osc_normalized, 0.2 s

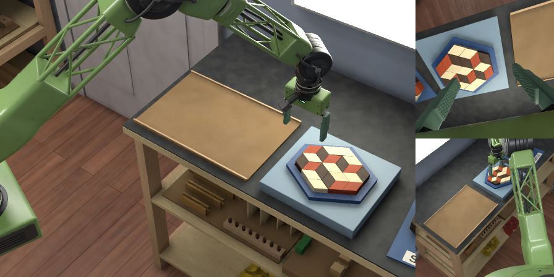R 908 -267 201, 1 0 -100, -36 93 0, 104. Base. Camera 39 -1288 1485, 34 62 -70, 85 -52 -4

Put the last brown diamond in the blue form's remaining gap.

done
